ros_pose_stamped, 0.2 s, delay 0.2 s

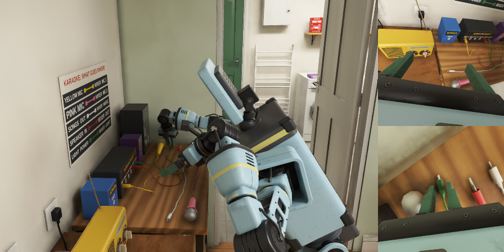R 536 -675 25, -10 -35 -93, -95 32 -2, 23. L 401 274 310, 73 -34 -59, -36 -93 9, 110. Base. Camera 279 1220 725, 7 -95 -29, -100 -7 -1
right_pose: {position: {x: 0.5364, y: -0.6752, z: 0.0246}, orientation: {x: 0.570, y: -0.801, z: 0.113, w: 0.144}}
right_gripper: {position: 0.0227}
left_pose: {position: {x: 0.4006, y: 0.2736, z: 0.3100}, orientation: {x: 0.880, y: -0.143, z: 0.436, w: 0.124}}
left_gripper: {position: 0.1100}
base: {forward: 0.0000, left: 0.0000, turn_left: 0.000}

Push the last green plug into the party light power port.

right_pose: {position: {x: 0.5363, y: -0.6753, z: 0.0115}, orientation: {x: 0.571, y: -0.800, z: 0.113, w: 0.144}}
left_pose: {position: {x: 0.4005, y: 0.2736, z: 0.3099}, orientation: {x: 0.880, y: -0.143, z: 0.436, w: 0.124}}
